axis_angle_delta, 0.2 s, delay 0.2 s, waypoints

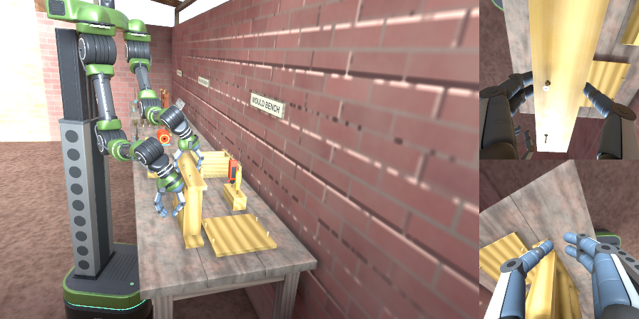R 468 -545 203, 0 -1 -100, -100 -5 0, 16, tips 0 -17 145, 12 16 147, -12 16 147. L 476 -275 274, 0 1 -100, 92 38 0, 68, tips 0 43 145, 12 -42 146, -12 -43 146. Base. Camera 720 -1508 745, -2 95 -31, 100 5 8

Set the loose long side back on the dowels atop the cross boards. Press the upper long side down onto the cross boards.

right position: 0.0 0.0 0.0; thumb: 0.0 0.0 0.0; index: 0.0 0.0 0.0; middle: 0.0 0.0 0.0
left position: 0.0 0.0 -0.2; rotation: 0.66 -0.75 0.02 0.2; gripper: 5.3; thumb: 0.0 -3.6 -0.8; index: 0.0 3.1 -0.8; middle: 0.0 3.1 -0.6
base: 0.0 0.0 0.0
